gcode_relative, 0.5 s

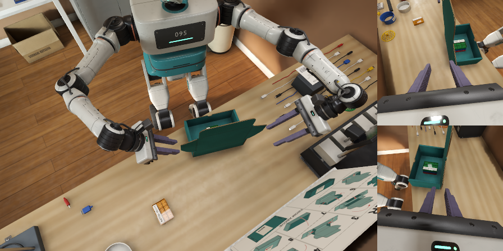R 554 -132 176, -1 64 -77, 100 -1 -3, 27. L 612 228 199, -3 -64 -77, -100 1 3, 56. Base. Camera 844 -153 929, -43 11 -90, 26 97 0

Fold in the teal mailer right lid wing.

T1 G91 G1 X3.1 Y86.0 Z-0.2 A0.0 B0.5 C0.3 S14.4
T2 G91 G1 X-1.8 Y-13.4 Z-21.2 A0.0 B0.4 C0.0 S55.9
